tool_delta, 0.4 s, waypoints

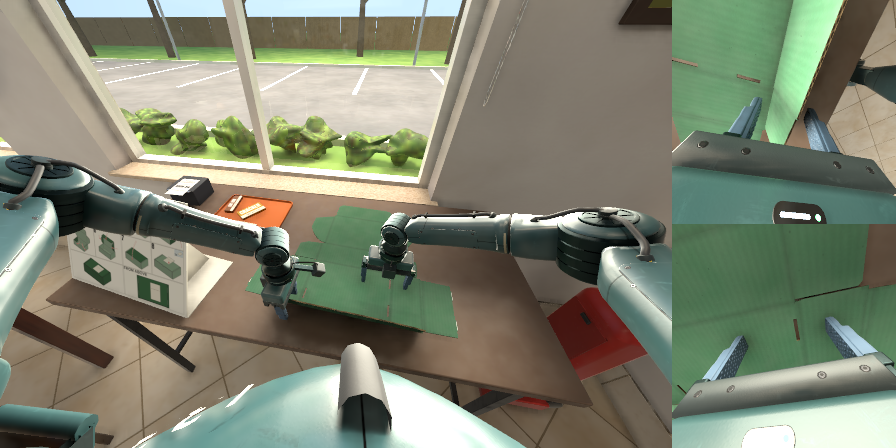R 141 557 375, 0 100 2, 98 0 -21, 109. L -121 530 293, 0 100 0, -19 0 -98, 60. Base. Head 5 42. Camera 571, 0 67 75, 100 0 0

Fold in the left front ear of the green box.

R495504520500499497501 L472451513500500505499 B500500500
